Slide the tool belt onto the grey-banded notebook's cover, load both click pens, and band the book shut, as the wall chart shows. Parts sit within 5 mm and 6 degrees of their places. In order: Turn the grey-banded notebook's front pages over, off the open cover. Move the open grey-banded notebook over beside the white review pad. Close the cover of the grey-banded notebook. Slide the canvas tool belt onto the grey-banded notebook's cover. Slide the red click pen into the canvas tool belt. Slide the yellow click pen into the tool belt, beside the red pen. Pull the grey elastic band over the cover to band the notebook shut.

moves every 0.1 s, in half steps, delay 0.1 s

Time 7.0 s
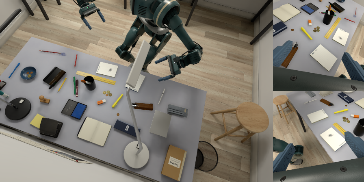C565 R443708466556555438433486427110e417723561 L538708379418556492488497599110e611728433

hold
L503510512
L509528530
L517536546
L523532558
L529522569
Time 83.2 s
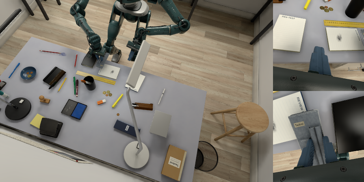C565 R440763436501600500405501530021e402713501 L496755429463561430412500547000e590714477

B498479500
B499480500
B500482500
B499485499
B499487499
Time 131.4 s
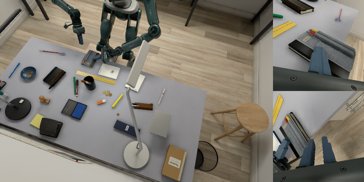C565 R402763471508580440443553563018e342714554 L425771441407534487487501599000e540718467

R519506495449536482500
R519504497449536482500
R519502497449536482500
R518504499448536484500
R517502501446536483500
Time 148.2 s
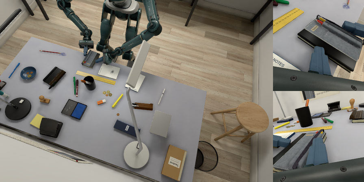C565 R410768449501500400400500499000e359740554 L431774437414551489487500599000e537704461

hold
R512502497 L488498508
R514502497 L485498509
R514502497
L485498509
hold
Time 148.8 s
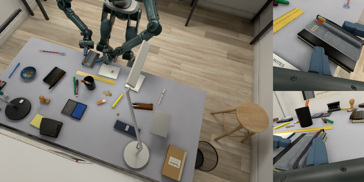C565 R410768449501500400400499499000e360741554 L431774437415551489487500599000e537704461

hold
R517502496 L485498511
L483498510
hold
hold
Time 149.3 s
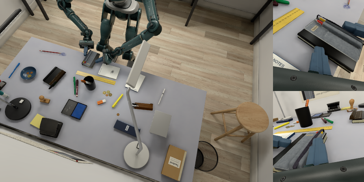C565 R410768449500500400400499500000e360741554 L431774437415551489487500599000e537704461

hold
hold
hold
R517504496 L482498512
hold
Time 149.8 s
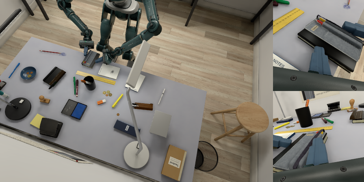C565 R411768449501500400400499499000e360741554 L431774437415551488487500599000e537704461

hold
hold
R503502503 L497498507
R494500508 L507498505
R490496518 L513492499
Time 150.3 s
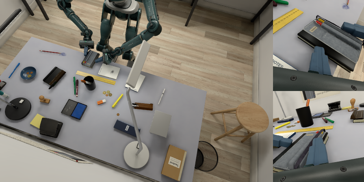C565 R411768449502500400400500498000e360741554 L431774438414550490488500599000e537704461

R491490527 L516486494
R498488536500500500500 L513476495
R507488540500504500500e492494518 L508474497
R519492536500516500500 L503482497
R529498530500526500515
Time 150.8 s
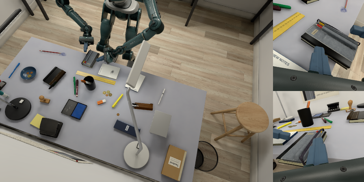C565 R410766458500500400400500500000e356738559 L434769437414550490488500599000e540699460

R533502529499532502500 L500500500
R533502529499532502500
R536502528500532500500
R534502528500530500500
R521502518499518502500
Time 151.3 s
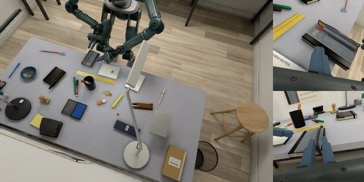C565 R419766466470500405405500530015e371750559 L434768437414550490488500599000e540699460

hold
R500500500500500500500 L500500500
hold
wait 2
R494488484503500497533
R489480469508500492500
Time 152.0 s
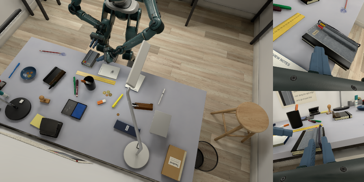C565 R421766467465500406406500535015e376754559 L434768437414550490488500599000e540699460

R486486461518500484500
R486500461525498476500
R487504464528498475500
R486506466529498473500e486484472
R487504464529498473500
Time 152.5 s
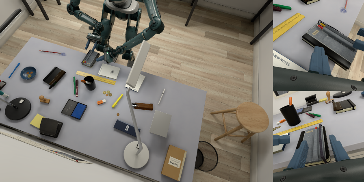C565 R417764458468522408406508534048e374751555 L434768437414550490488500599000e540699460

R487504464531498474500
R491504466531498474500
R492504468528498475500
R494502482518498484500
R498500495
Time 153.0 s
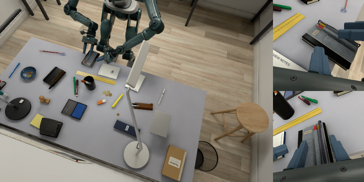C565 R414765448479553418409521536048e371747545 L434768437414550490488500599000e540699460

hold
hold
R498510499
R496520498
R496522498
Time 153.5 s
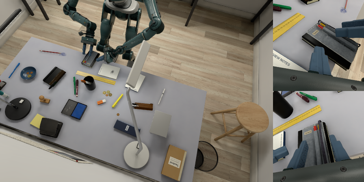C565 R414766447481556419410522536048e371746545 L434768437414550490488500599000e540699460

R498518499
R498514499
R500512500
R500508500
hold
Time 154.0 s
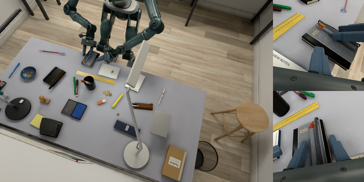C565 R413770446481556419410522536048e371747546 L434768437414550490488500599000e540698460

hold
hold
R501502503
R501500503502500501483
R500498500
hold
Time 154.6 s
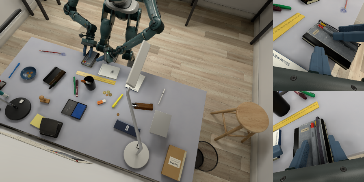C565 R413770447481556419410522536040e371747546 L434768437414550490488500599000e540699460

hold
R500502500500500500500
hold
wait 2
R500502500502500501495
hold
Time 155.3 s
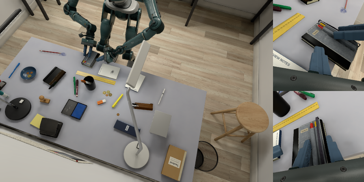C565 R413769447481556419410523536034e371747546 L434768437414550490488500599000e540698460

hold
hold
R500504500502500501505
hold
hold
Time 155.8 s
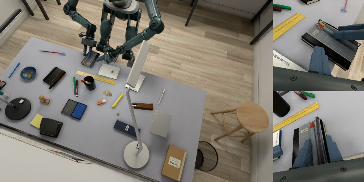C565 R413769447481556419410523536033e371747546 L434768437414550490488500599000e540699460

hold
hold
hold
hold
hold
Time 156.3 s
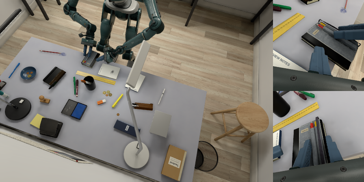C565 R413769447481556419410523536032e371747546 L434768437414550490488500599000e540699460

hold
hold
hold
hold
R500500500500500500500
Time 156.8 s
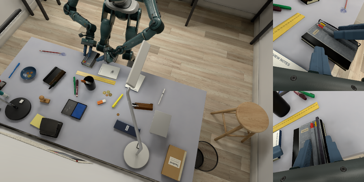C565 R413769447481556419410523536032e371747546 L434768437414550490488500599000e540699460

hold
hold
hold
R500500500500500500514
hold
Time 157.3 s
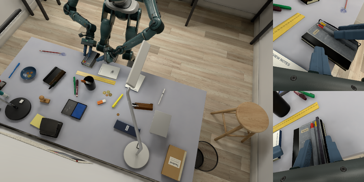C565 R413769447482556419410523536032e371747546 L434768437414550490488500599000e540699460

hold
hold
hold
R503494503
R505486509502500501500
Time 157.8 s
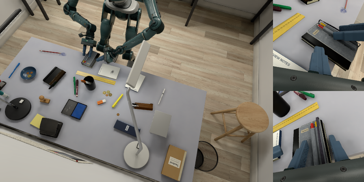C565 R413769447482556419410523537046e371747546 L434768437414550490488500599000e540698460

R506480511
R505476513
R504482511
hold
hold
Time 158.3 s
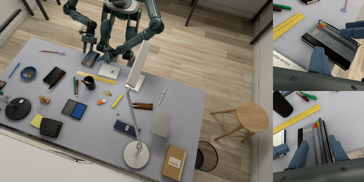C565 R414764450481556420410523537046e370746546 L434768437414550490488500599000e540698460

R522500520496500514484 L508482501500500500540
R545498543493502525500 L517462501500500500540
R555496554493502527500 L522454501500500500540
R552498551493502527500 L520456500501500498540
R541508541494502524500 L519458502501500498540
